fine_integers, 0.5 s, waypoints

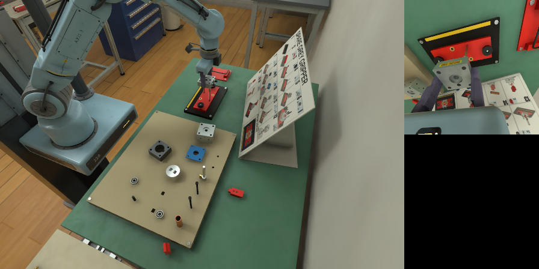R 449 377 86, 1 0 -100, 1 100 0, 54. Base. Camera 712 -303 602, -26 58 -77, 92 38 -2
44932,37693,8601,146,31361,11,5367,0,0,0

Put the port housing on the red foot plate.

44953,37717,7159,7,31371,10,4385,0,-19,0
